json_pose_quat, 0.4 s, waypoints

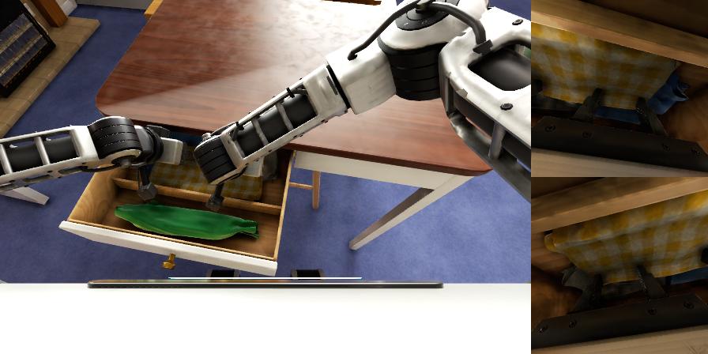R 408 52 699, 52 -9 -85, 17 99 0, 60. L 429 216 699, 47 -8 -88, 18 98 0, 60. Base. Head 0 62. Camera 104 0 1190, 47 0 -88, 0 -100 0
{"right": {"position": [0.408, 0.052, 0.699], "rotation": [0.271, 0.083, 0.959, -0.025], "gripper": 0.060}, "left": {"position": [0.429, 0.216, 0.699], "rotation": [0.243, 0.087, 0.966, -0.020], "gripper": 0.060}, "base": [0.000, 0.000, 0.000], "head": [0.000, 1.081]}

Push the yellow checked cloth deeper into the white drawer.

{"right": {"position": [0.409, 0.051, 0.698], "rotation": [0.273, 0.083, 0.958, -0.025]}, "left": {"position": [0.443, 0.214, 0.697], "rotation": [0.295, 0.085, 0.951, -0.026]}, "head": [0.000, 1.080]}
